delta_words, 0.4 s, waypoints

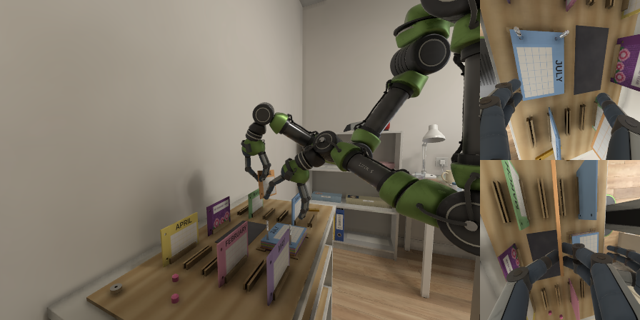R 69 161 813, 20 98 -4, 85 -19 -49, 0, tips 0 -7 145, 12 8 146, -12 8 146. L 139 233 707, -30 95 12, -77 -31 56, 117, tips 0 67 146, 12 -67 147, -12 -66 147. Base. Camera 357, 0 11 99, 100 3 0

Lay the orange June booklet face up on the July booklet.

R left 44 up 22 near 32 tipnear 16 cw 3 tipright 12 open 1t500516492i500486494m500489495 L left 18 up 32 away 22 tipaway 4 cw 5 tipleft 13 close 1t500500500i500500500m500501500
